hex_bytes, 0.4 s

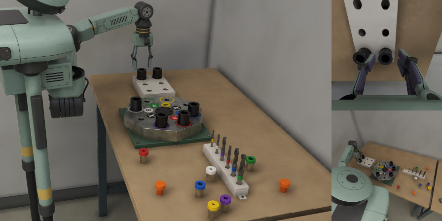R -74 667 1811, 0 100 -1, -96 0 -29, 58. Base. Camera 787, 2 44 90, 100 -5 0

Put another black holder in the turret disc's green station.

77B7DA82B800800800842800800800
